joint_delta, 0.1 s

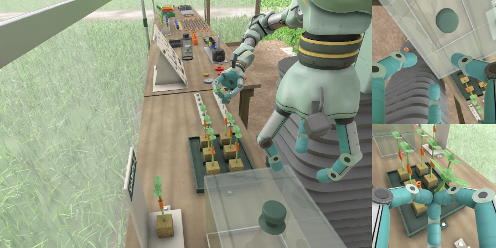R joints 19 75 -55 139 -149 8 -45, 360 -142 155, 49 82 -29, 71 -57 -41, 2, tips 0 -11 132, 7 4 132, -6 4 132. L joints 137 68 -120 127 -105 112 19, 346 334 289, 0 0 -100, 100 1 0, 54, tips 0 35 147, 30 -18 147, -31 -17 147. Torso joints 396. Base. Camera 520 596 539, -3 -84 -54, -99 8 -7

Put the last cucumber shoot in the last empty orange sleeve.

R410469575496437481489498t500502499i497498498m503498498 L500500500500500500500501t500500500i500500500m500500500 B500500500
